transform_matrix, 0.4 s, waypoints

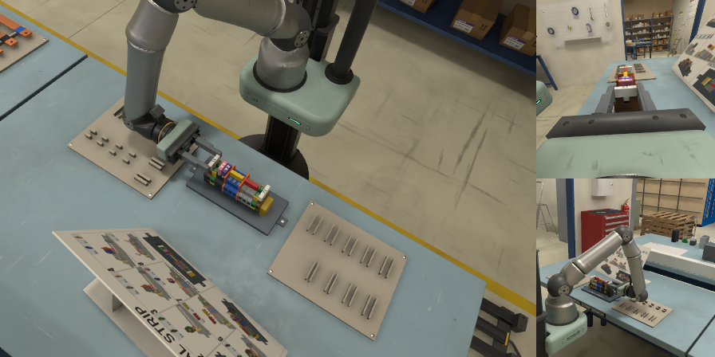R 430 25 87, 0 100 -2, 100 0 0, 39. Base. Camera 818 315 840, -48 -17 -86, -51 85 12
matrix: -0.002 1.000 0.003 0.430 0.016 -0.003 1.000 0.025 1.000 0.002 -0.016 0.087; gripper: 0.039
base: 0.000 0.000 0.000

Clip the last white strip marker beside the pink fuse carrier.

matrix: -0.003 1.000 0.003 0.430 0.017 -0.003 1.000 0.027 1.000 0.003 -0.017 0.080; gripper: 0.029
